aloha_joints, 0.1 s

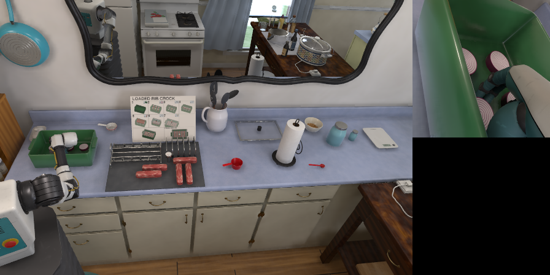R joints 33 6 78 23 -78 -28, 599 -221 27, 0 0 -100, 88 47 0, 47, tips 15 15 124, 23 77 126, 6 77 125, -10 43 56, -22 42 51. Torso joints 446. Base. Camera -809 -356 1312, 64 -38 -66, -45 -89 7
[0.572, 0.097, 1.359, 0.394, -1.358, -0.489, 0.49, 0.015, 0.015, 0.124, 0.023, 0.077, 0.126, 0.006, 0.077, 0.125, -0.010, 0.043, 0.056, -0.022, 0.042, 0.051, 0.446, 0.000, 0.000, 0.000]

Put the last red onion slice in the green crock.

[0.572, 0.097, 1.359, 0.394, -1.358, -0.489, 0.48, 0.015, 0.014, 0.124, 0.023, 0.078, 0.126, 0.006, 0.078, 0.125, -0.010, 0.042, 0.056, -0.021, 0.041, 0.051, 0.446, 0.000, 0.000, 0.000]
